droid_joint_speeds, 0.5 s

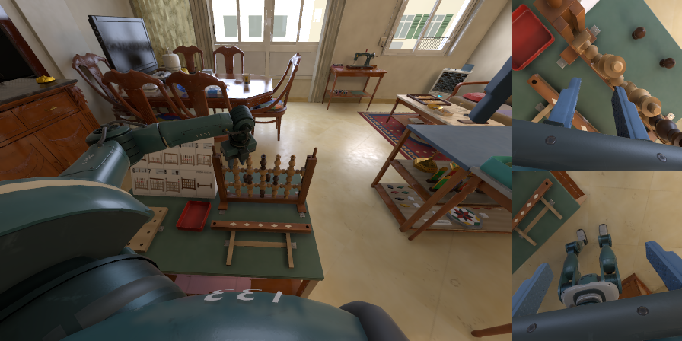R joints 152 27 -121 89 -38 97 -131, 393 -138 590, 0 0 -100, 0 -100 0, 110. L joints 72 58 -73 99 -117 96 -79, 498 366 264, 15 28 -95, 89 -46 1, 38. Torso joints 485. Base. Head 31 41. Camera 102 43 662, 65 39 -65, 52 -86 0

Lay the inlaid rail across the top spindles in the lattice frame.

[0.00, 0.00, 0.00, 0.00, 0.00, 0.00, 0.00, 0.00, -0.13, -0.08, 0.11, 0.05, 0.25, 0.08, 0.78, 0.54, 0.000, 0.000, 0.000, 0.000, 0.00, 0.00]
